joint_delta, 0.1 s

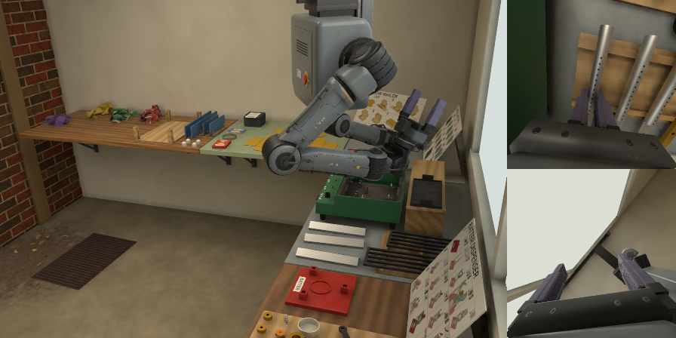R joints -53 -1 -4 136 -12 70 -3, 233 -201 583, 45 2 89, -19 98 7, 94. L joints 10 6 26 61 -5 -73 -52, 426 445 28, 0 -1 -100, 49 87 -1, 16. Torso joints 736. Base. Camera -461 -1443 932, 13 92 -38, 99 -16 -5

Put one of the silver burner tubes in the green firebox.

L492495503532497477501484 B500500500
